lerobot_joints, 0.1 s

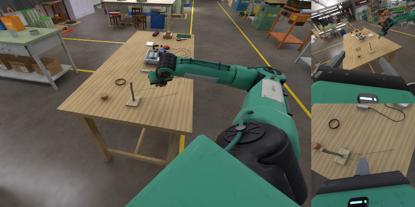R joints 47 78 -46 122 53 -81 -116, 557 -458 151, 52 -22 -83, -38 -92 0, 0. L joints 47 36 -17 125 -94 67 -31, 534 105 372, 37 -90 -25, -87 -24 -42, 110. Torso joints 604. Camera 116 -56 579, 54 -48 -69, -66 -75 0
{"right_j1.pos": 47.4, "right_j2.pos": 77.5, "right_j3.pos": -45.9, "right_j4.pos": 122.0, "right_j5.pos": 53.1, "right_j6.pos": -80.7, "right_j7.pos": -116.0, "right_grip.pos": 0, "left_j1.pos": 47.0, "left_j2.pos": 35.9, "left_j3.pos": -16.9, "left_j4.pos": 124.5, "left_j5.pos": -93.8, "left_j6.pos": 67.1, "left_j7.pos": -31.1, "left_grip.pos": 100, "t1.pos": 603.7}

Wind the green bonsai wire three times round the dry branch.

{"right_j1.pos": 47.8, "right_j2.pos": 76.6, "right_j3.pos": -45.9, "right_j4.pos": 119.9, "right_j5.pos": 52.3, "right_j6.pos": -80.8, "right_j7.pos": -116.6, "right_grip.pos": 0, "left_j1.pos": 47.0, "left_j2.pos": 35.9, "left_j3.pos": -17.0, "left_j4.pos": 124.5, "left_j5.pos": -93.8, "left_j6.pos": 67.0, "left_j7.pos": -31.1, "left_grip.pos": 100, "t1.pos": 603.6}
